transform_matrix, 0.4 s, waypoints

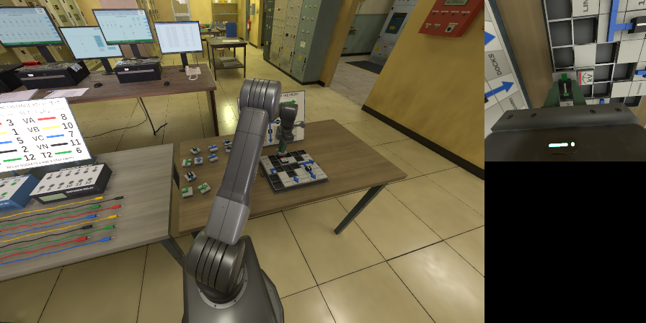R 545 -442 880, 0 0 -100, -100 3 0, 23. Base. Head -16 43. Camera -89 -25 1469, 70 -20 -69, -28 -96 0
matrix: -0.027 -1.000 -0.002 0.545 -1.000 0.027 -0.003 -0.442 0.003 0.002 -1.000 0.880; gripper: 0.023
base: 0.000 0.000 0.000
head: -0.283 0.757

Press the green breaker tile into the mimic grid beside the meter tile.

matrix: -0.026 -1.000 -0.002 0.546 -1.000 0.026 -0.003 -0.440 0.003 0.002 -1.000 0.880; gripper: 0.000
